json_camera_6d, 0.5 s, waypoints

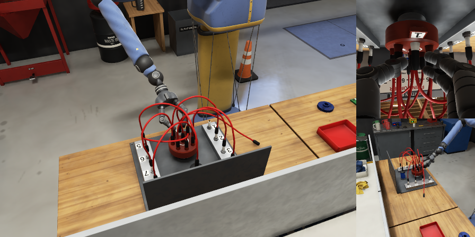R -1 30 1244, 42 87 -25, 90 -36 23, 29, tips 0 -26 176, 15 25 178, -15 25 178. Base. Camera 1003, -4 -74 -67
{"arm": {"position": [-0.001, 0.030, 1.244], "rotation": [-0.112, 0.323, 0.940, 0.902, -0.363, 0.232], "gripper": 0.029, "thumb": [0.000, -0.026, 0.176], "index": [0.015, 0.025, 0.178], "middle": [-0.015, 0.025, 0.178]}, "base": [0.000, 0.000, 0.000]}

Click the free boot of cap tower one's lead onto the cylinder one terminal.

{"arm": {"position": [-0.021, -0.028, 1.258], "rotation": [-0.082, 0.309, 0.947, 0.931, -0.314, 0.183], "gripper": 0.031, "thumb": [0.000, -0.028, 0.177], "index": [0.015, 0.025, 0.178], "middle": [-0.015, 0.025, 0.177]}, "base": [0.000, 0.000, 0.000]}
